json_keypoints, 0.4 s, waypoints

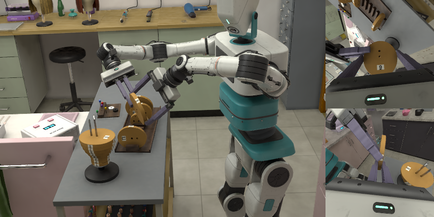R 528 29 274, -27 77 -58, 96 14 -25, 14. L 510 84 274, 61 -36 -70, -27 74 -61, 125. Base. Camera 725 1531 994, -18 -88 -45, -97 23 -6
{"right": {"points": [560.4, -63.1, 343.4, 512.3, 26.7, 277.7, 544.6, 31.5, 269.3]}, "left": {"points": [436.0, 127.0, 358.2, 490.4, 137.6, 229.5, 529.1, 30.1, 318.4]}, "base": [0.0, 0.0, 0.000]}

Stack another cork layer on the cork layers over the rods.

{"right": {"points": [561.1, -62.9, 343.6, 495.9, 23.9, 282.2, 560.7, 34.0, 265.2]}, "left": {"points": [436.1, 127.1, 358.2, 492.2, 133.0, 233.4, 527.6, 35.1, 314.5]}}
